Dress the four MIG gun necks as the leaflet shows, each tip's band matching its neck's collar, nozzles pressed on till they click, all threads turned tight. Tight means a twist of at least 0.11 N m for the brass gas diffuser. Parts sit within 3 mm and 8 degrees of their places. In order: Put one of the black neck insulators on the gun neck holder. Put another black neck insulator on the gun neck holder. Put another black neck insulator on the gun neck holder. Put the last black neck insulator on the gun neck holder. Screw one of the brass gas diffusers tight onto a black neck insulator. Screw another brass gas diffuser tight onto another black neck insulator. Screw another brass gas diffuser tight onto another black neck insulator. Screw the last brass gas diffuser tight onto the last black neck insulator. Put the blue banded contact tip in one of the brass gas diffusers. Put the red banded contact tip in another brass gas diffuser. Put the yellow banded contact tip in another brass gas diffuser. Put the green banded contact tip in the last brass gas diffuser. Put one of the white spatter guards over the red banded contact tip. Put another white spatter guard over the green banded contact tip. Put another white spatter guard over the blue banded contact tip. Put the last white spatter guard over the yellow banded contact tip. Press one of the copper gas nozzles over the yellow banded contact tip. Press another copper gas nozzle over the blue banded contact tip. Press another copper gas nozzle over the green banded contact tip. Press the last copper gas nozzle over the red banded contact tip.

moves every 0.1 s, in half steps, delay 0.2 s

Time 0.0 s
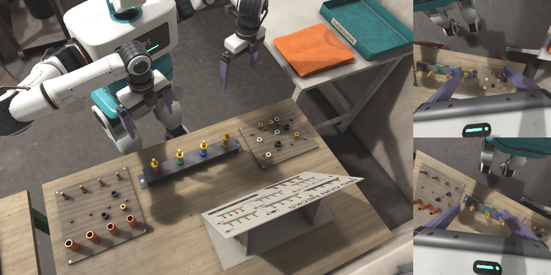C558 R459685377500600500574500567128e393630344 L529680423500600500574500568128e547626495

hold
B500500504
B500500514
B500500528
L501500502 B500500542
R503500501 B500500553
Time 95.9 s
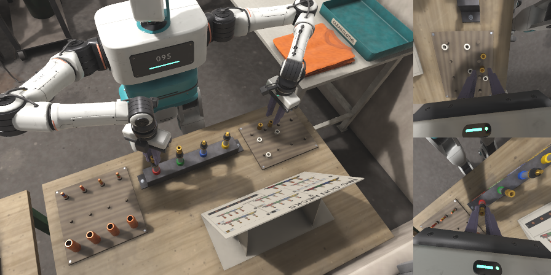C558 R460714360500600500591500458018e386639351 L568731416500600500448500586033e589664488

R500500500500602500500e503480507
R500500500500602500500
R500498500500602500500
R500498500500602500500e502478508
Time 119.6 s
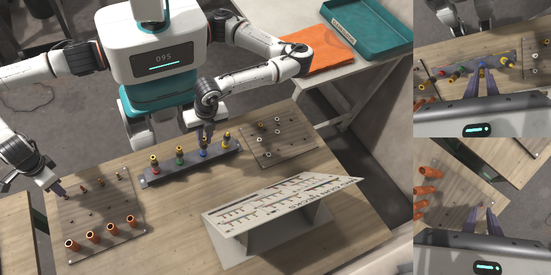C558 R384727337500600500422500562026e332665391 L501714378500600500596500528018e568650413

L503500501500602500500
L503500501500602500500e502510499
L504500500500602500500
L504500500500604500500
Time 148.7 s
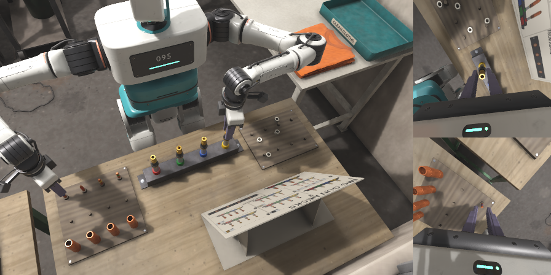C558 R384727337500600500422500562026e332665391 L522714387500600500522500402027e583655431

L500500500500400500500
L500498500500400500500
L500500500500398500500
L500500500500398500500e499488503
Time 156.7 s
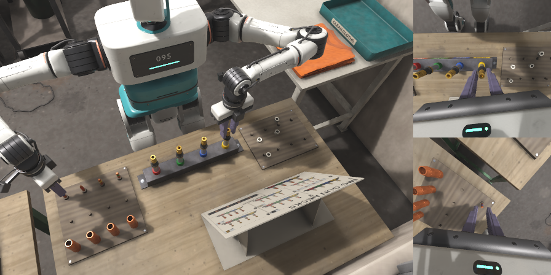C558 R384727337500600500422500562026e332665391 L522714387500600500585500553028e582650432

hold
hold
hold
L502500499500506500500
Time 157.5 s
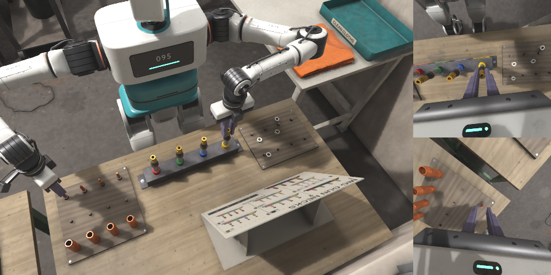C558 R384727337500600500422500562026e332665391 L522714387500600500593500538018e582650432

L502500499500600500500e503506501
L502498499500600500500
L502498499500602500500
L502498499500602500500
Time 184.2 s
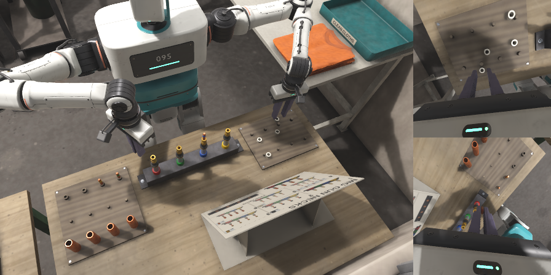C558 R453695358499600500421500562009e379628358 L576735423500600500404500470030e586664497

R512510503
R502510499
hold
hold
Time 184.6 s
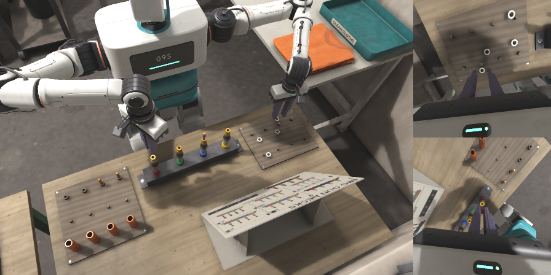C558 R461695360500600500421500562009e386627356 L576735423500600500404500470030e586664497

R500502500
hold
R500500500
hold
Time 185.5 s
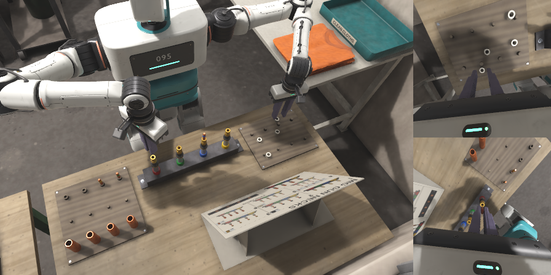C558 R460697360500600500421500562009e385627356 L576735423500600500404500470030e586664497

R500522500
R500516500e503498501
R500516500
R500516500
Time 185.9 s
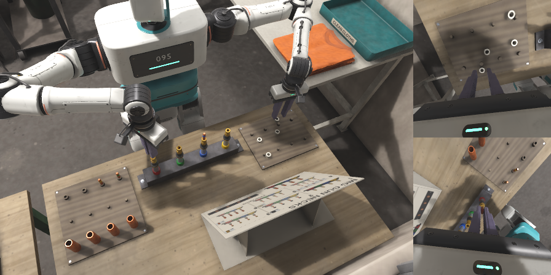C558 R460703360500600500422500562009e385630355 L576735423500600500404500470030e586664497

R500514500
R500510500
hold
hold
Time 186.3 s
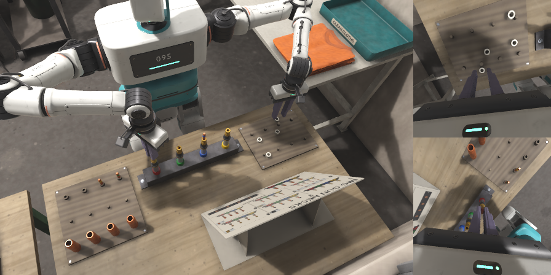C558 R460706359500600500421500562009e385630355 L576735423500600500404500470030e586664497

R500504500500500500515
hold
hold
hold
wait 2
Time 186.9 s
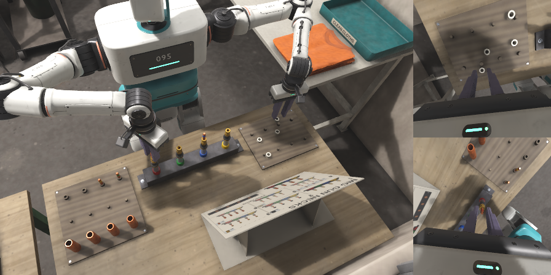C558 R460706360500600500421500562024e385630355 L576735423500600500404500470030e586664497

R500490500
R500476500
R497458499
R493440499
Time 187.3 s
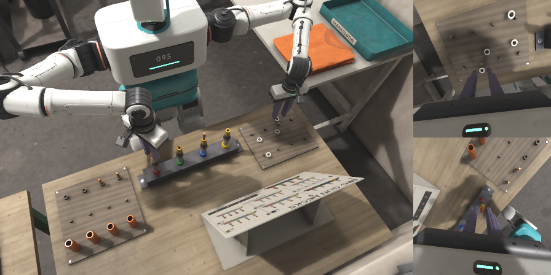C558 R460705360500600500421500562024e385630355 L576735423500600500404500470030e586664497

R472448496500500500503
R441482487
R421518481
R416544481
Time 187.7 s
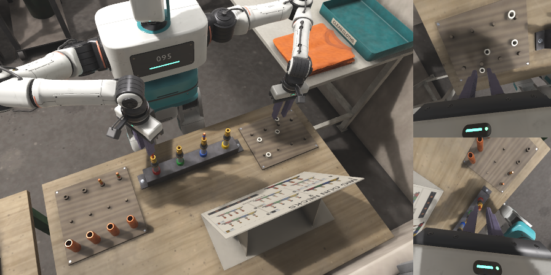C558 R456695359500600500421501562024e382627357 L576735423500600500404500470030e586664497

R421556481
R422560483
R422560483
R422558483e433546535
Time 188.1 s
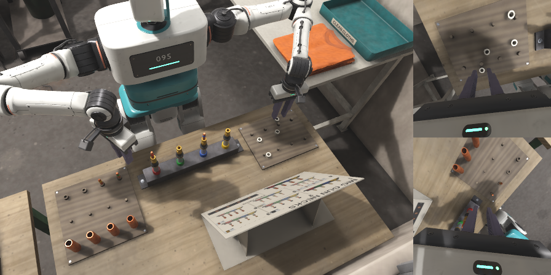C558 R438704355501600500421501562027e365636361 L576735423500600500404500470030e586664497

R425556481
R431554483
R441548487
R456538490
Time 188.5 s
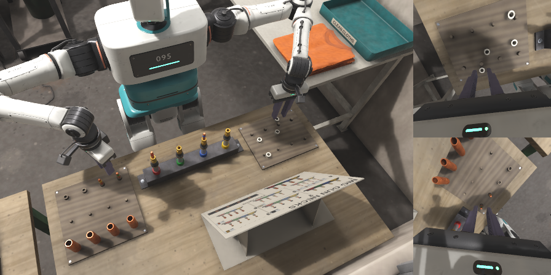C558 R421717351501600500421501562027e349647368 L576735423500600500404500470030e586663497

R472530493
R486522498
R496514500
hold
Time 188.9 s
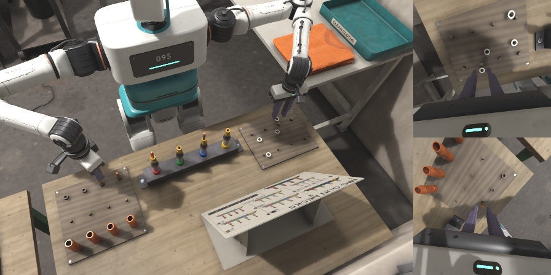C558 R413725349500600500421500562027e342655375 L576735423500600500404500470030e586663497

R500502500
hold
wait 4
R502510499
R501522497
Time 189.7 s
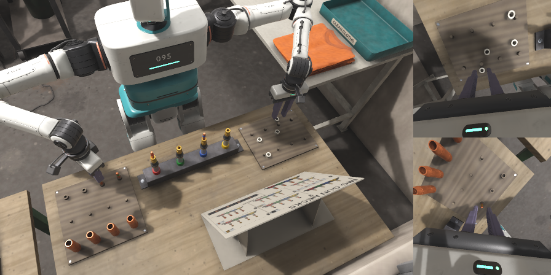C558 R412726349500600500421500562027e342655375 L576735423500600500404500470030e586663497

R499532498
R500538500
R500536500
R500530500
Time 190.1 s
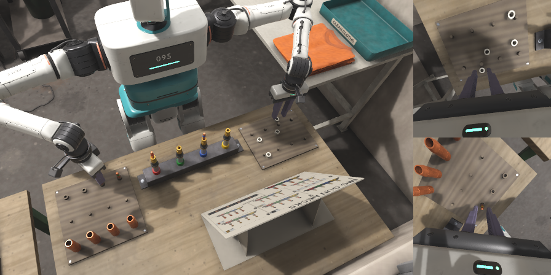C558 R412731349500600500421500562027e342656375 L576735423500600500404500470030e586663497

R500520500
R502510499
R500504500
R500502500
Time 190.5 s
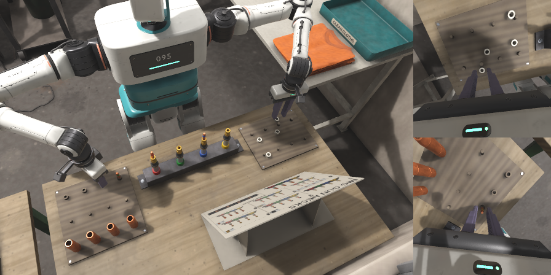C558 R412737349500600500421500562027e342658374 L576735423500600500404500470030e586663497

hold
R500500500500500500473
hold
hold
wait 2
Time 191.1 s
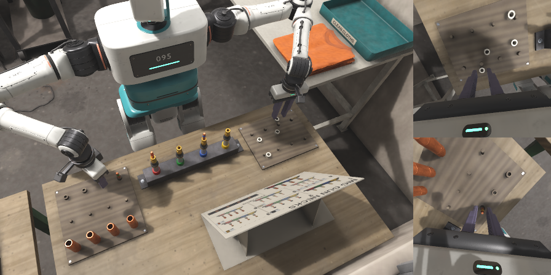C558 R413738349500600500421500562027e343658374 L576735423500600500404500470030e586663497

hold
hold
hold
R500486500
R500470500
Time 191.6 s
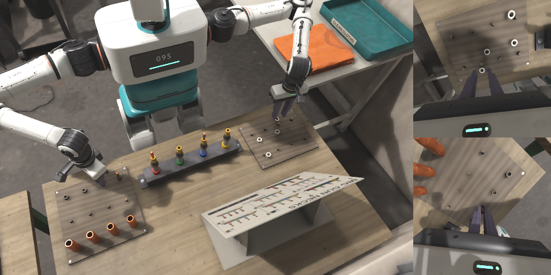C558 R413738349500600500421500562009e342658374 L576735423500600500404500470030e586663497

R500448500
R500430500e500480504
R500410500e503474503
R500398500e505468502
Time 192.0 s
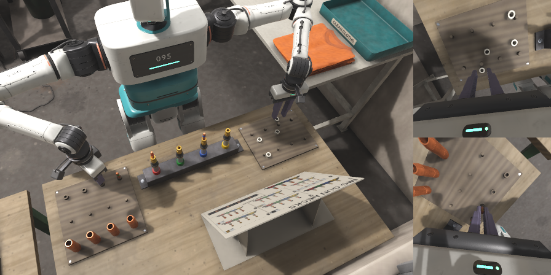C558 R412731349500600500421500562009e342657375 L576735423500600500404500470030e586663497

R506394504e513468494
R516396506e521458488
R537406514e536448477
R558418520
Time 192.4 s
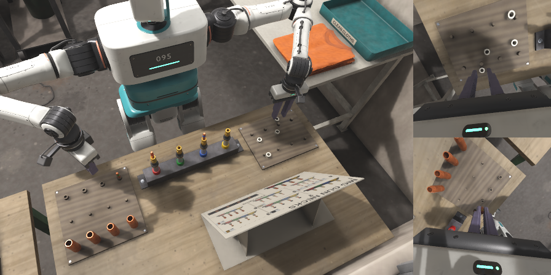C558 R413710349500600499421501562009e343651375 L576735423500600500404500470030e586663497

R579440528
R592462532
R597480534
R600492535e586446471
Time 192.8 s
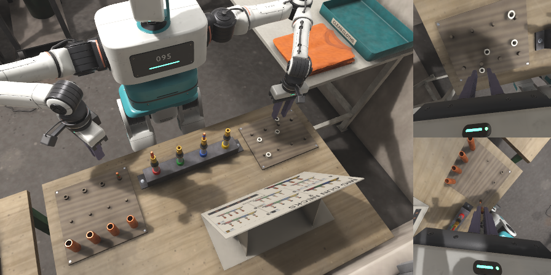C558 R425692353500600500421500562009e353638369 L576735423500600500404500470030e586664497

R603496536
R603496536
R603496536
R602496535
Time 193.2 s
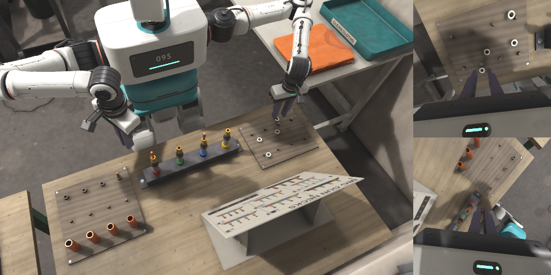C558 R447689361499600500421499562009e372626362 L576735423500600500404500470030e586663497

R602496535
R602496535
R603494536
R603494536e602484521
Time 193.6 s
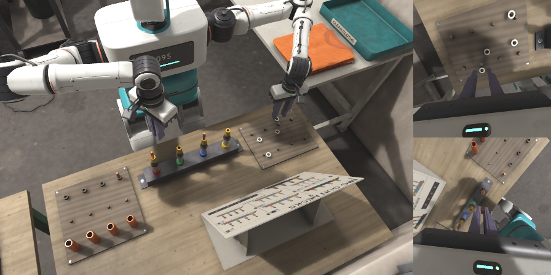C558 R469688369499600500421499562009e395620359 L576735423500600500404500470030e586663497

R602496535
R602496535
R602498535
R600500535
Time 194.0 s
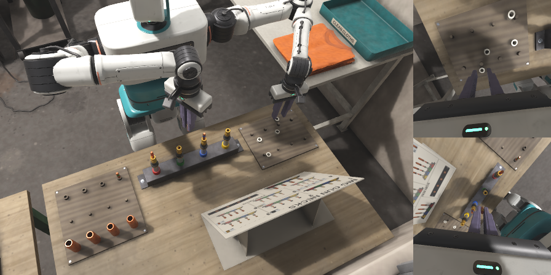C558 R491687377499600500421499562009e418617363 L576735423500600500404500470030e586664497

R594508532
R583518528
R559530517
R535536508e533528505
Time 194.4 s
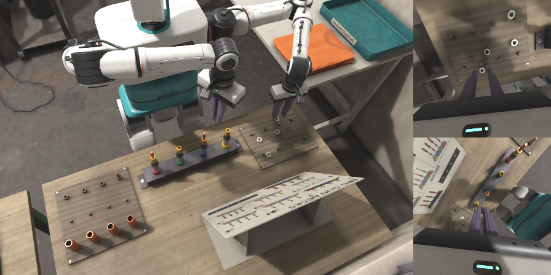C558 R513687384499600500421499562009e440619371 L576735423500600500404500470030e586664497

R515530504e516526491
R504520500e506520489
R500510500
R499506498
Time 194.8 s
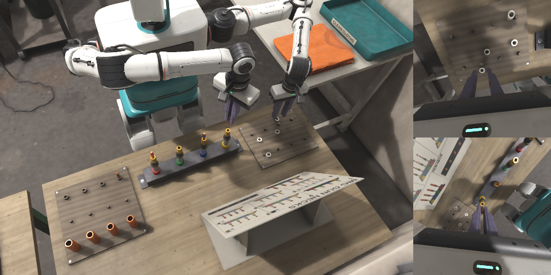C558 R522694387500600500421500562009e448625373 L576735423500600500404500470030e586663497

hold
hold
hold
hold
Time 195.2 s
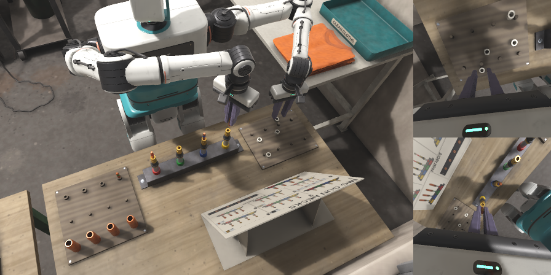C558 R522696387500600500421500562009e448626372 L576735423500600500404500470030e586664497

hold
R498510501
R496522500
R497528499
R499528498
R500524500
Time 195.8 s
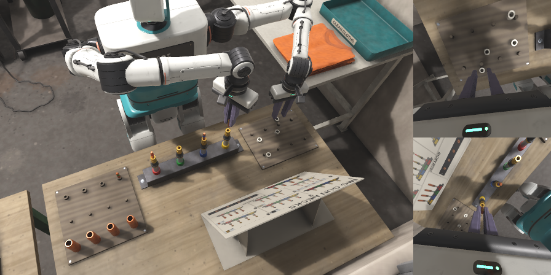C558 R522698387500600500421500562009e448627372 L576735423500600500404500470030e586664497

R500516500
R500514500
R500516500
R500514500
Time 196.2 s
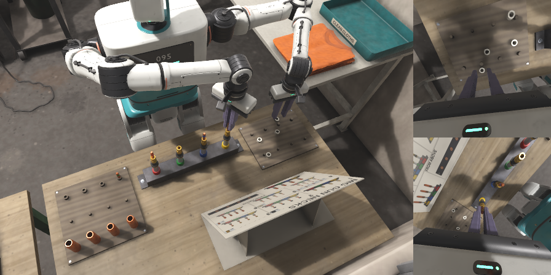C558 R522703387500600500421500562009e449629371 L576735423500600500404500470030e586664497

R500510500
hold
hold
R500504500500500500515
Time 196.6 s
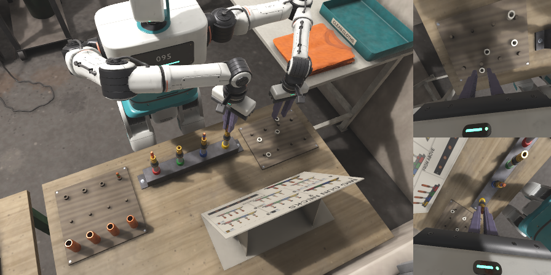C558 R522706387500600500421500562009e449630370 L576735423500600500404500470030e586664497

hold
hold
hold
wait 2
R500496500
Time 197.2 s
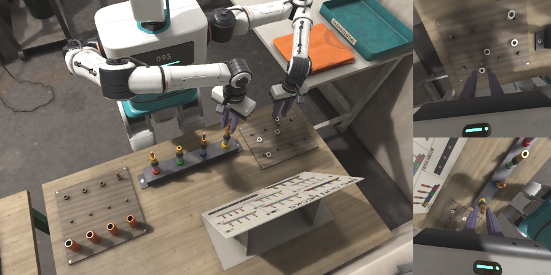C558 R522706387500600500421500562024e449630370 L576735423500600500404500470030e586664497

R500482500
R498464501
R493444499
R481432493501500502503
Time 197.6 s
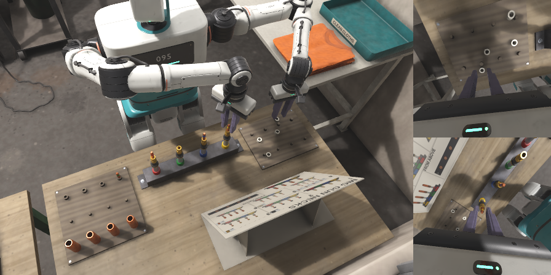C558 R522704387500600500421500562024e449629370 L576735423500600500404500470030e586664497

R455438483
R425456475
R406482468
R400502465
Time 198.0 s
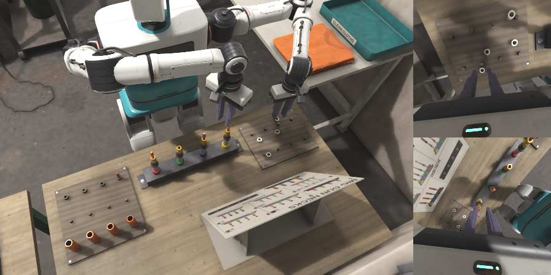C558 R515691385500600500421500562024e443623370 L576735423500600500404500470030e586664497

R398512465
R398512465
R398512465
R398514465
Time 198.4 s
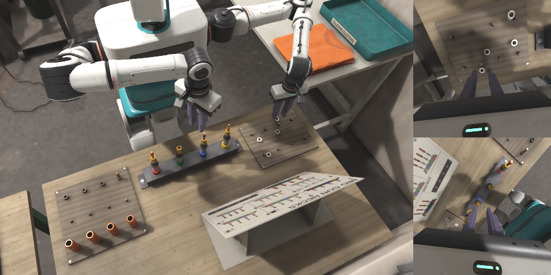C558 R493691377500600500421500562027e422620361 L576735423500600500404500470030e586664497

R398514465
R398512465
R398512465
R398512465
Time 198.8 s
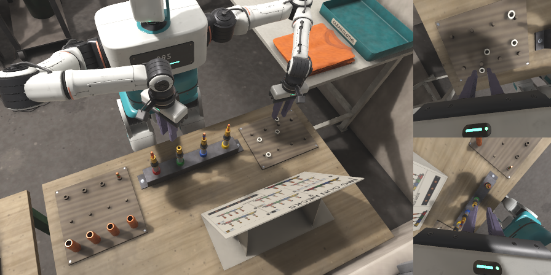C558 R470693370501600500421500562027e399623357 L576735423500600500404500470030e586664497

R398512465
R398512465
R401518466
R405528467
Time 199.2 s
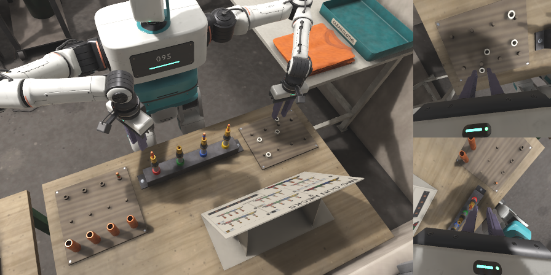C558 R448696363501600500421500562027e376630358 L576735423500600500404500470030e586664497

R421550472
R440574479e447544524
R468588488
R489586496
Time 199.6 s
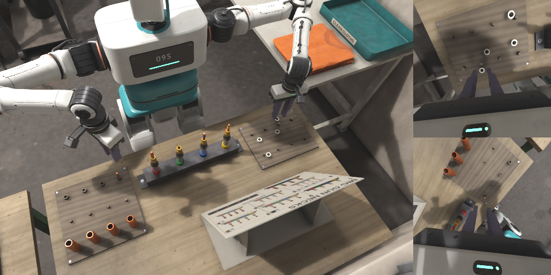C558 R429705357500600500421500562027e356642364 L576735423500600500404500470030e586664497

R500572500
R501554502
R500536500
R500522500
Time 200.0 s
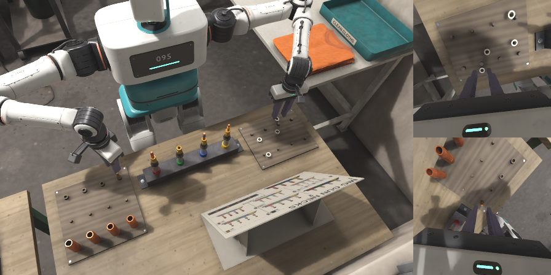C558 R426722356500600500421499562027e352649365 L576735423500600500404500470030e586664497

R502512499
hold
R500502500
hold
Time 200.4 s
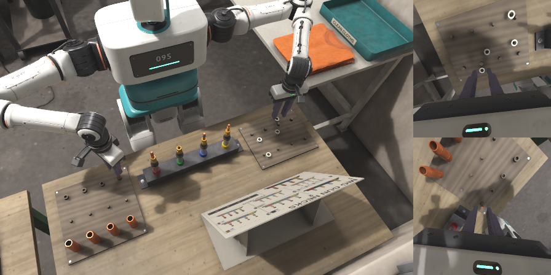C558 R427726356500600500421500562027e353651365 L576735423500600500404500470030e586664497

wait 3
R500510500
R500520500
R500532500
R499538498
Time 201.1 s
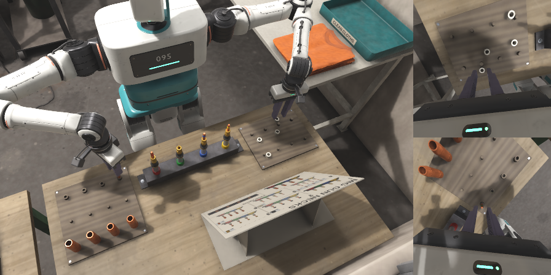C558 R426727356500600500421500562027e353651364 L576735423500600500404500470030e586664497

R500536500
R500528500
R500518500
R500512500
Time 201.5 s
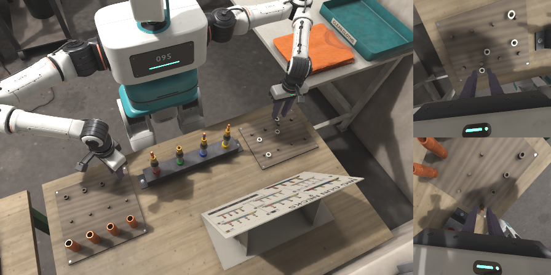C558 R426735356499600500421499562027e353654363 L576735423500600500404500470030e586664497

hold
hold
R500500500499500498473
hold
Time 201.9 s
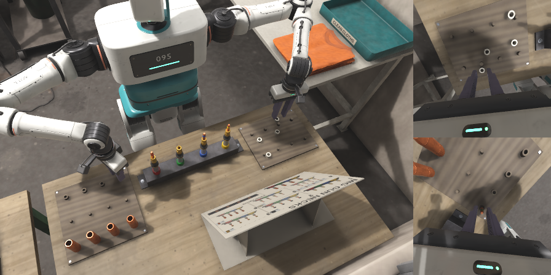C558 R426738356500600500421499562027e354655363 L576735423500600500404500470030e586664497

R499500498500500500500
hold
hold
hold
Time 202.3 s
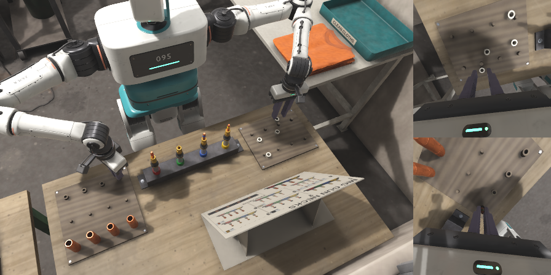C558 R426738356500600500421500562009e353655363 L576735423500600500404500470030e586664497

R500486500e503488501
R500468500
R500448500
R500430500
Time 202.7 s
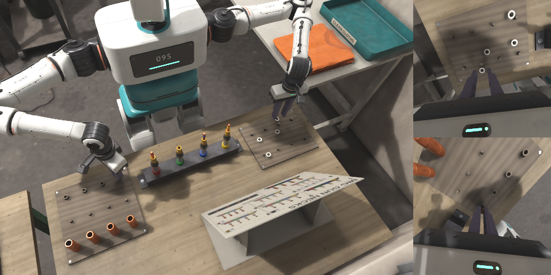C558 R426737355500600500421500562009e353654363 L576735423500600500404500470030e586664497

R500410500
R503398501
R511396504e512456503
R523400507e526450495
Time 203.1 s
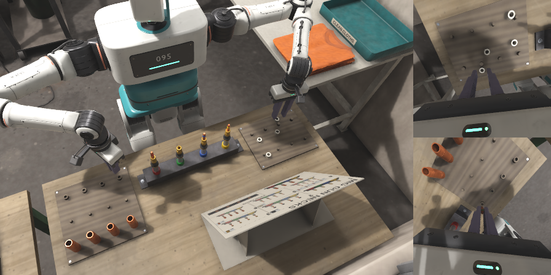C558 R426722355500600500422500562009e352650365 L576735423500600500404500470030e586664497

R543408511e544444486
R562420515
R580438520
R592454524
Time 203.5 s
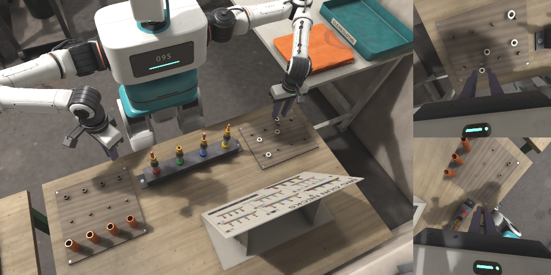C558 R432700357500600500421500562009e357639365 L576735423500600500404500470030e586664497

R599468525
R602476526
R602482526
R601488524e598468499
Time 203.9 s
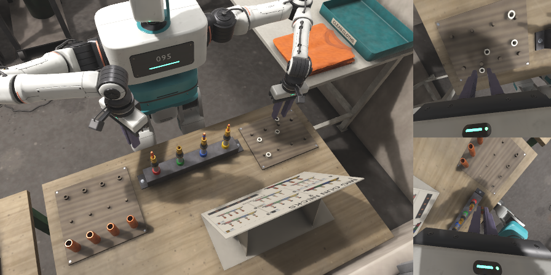C558 R451689362499600500421499562009e377628359 L576735423500600500404500470030e586664497

R594504523
R583520521
R555534514
R528540507
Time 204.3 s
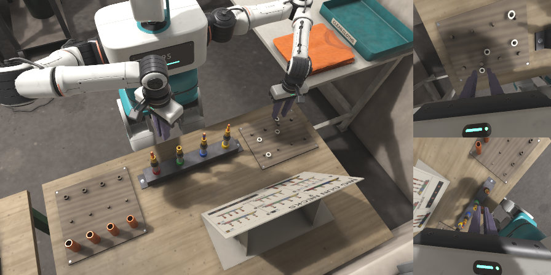C558 R473686367499600500421499562009e399621358 L576735423500600500404500470030e586664497

R509534500
R502522499
R500512500
R500506500
